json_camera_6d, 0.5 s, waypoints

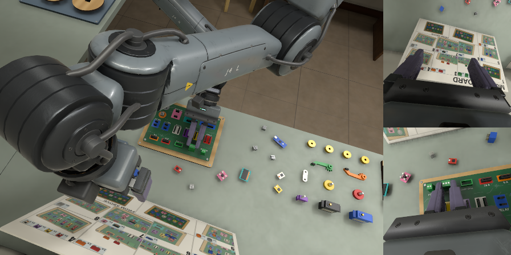R 6 44 723, -27 93 24, -95 -29 6, 16. L -123 82 372, -8 45 89, 95 30 -6, 94. Base. Camera 703, 8 -45 -89
{"right": {"position": [0.006, 0.044, 0.723], "rotation": [-0.131, 0.211, -0.969, -0.953, -0.295, 0.065], "gripper": 0.016}, "left": {"position": [-0.123, 0.082, 0.372], "rotation": [0.293, -0.845, 0.448, 0.953, 0.296, -0.063], "gripper": 0.094}, "base": [0.000, 0.000, 0.000]}

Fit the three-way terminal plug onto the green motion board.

{"right": {"position": [0.005, 0.048, 0.732], "rotation": [-0.132, 0.221, -0.966, -0.953, -0.295, 0.062], "gripper": 0.000}, "left": {"position": [-0.123, 0.082, 0.372], "rotation": [0.293, -0.845, 0.447, 0.953, 0.296, -0.063], "gripper": 0.094}, "base": [0.000, 0.000, 0.000]}
